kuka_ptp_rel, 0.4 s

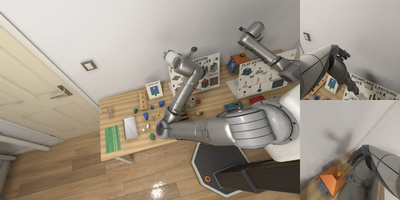R joints 31 25 -18 89 -7 -110 90, 663 -398 1054, 6 -2 -100, 23 -97 3, 40, tips 14 22 134, 26 79 135, 6 79 136, -11 43 71. L joints 22 36 -17 138 15 -89 90, 608 225 1258, 45 -53 -72, -83 -55 -11, 104, tips 9 10 133, 25 -112 135, 6 -113 135, -11 -113 131. Torso joints 928. Base. Camera 32 500 1853, 52 -3 -86, -31 -94 -15

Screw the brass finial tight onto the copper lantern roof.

R: PTP_REL {A1 -6.05, A2 4.89, A3 0.41, A4 16.70, A5 0.03, A6 4.31, A7 -7.30}
R: GRIP(40.5)
L: PTP_REL {A1 -0.01, A2 -0.03, A3 -0.01, A4 -0.20, A5 0.00, A6 0.16, A7 -0.05}
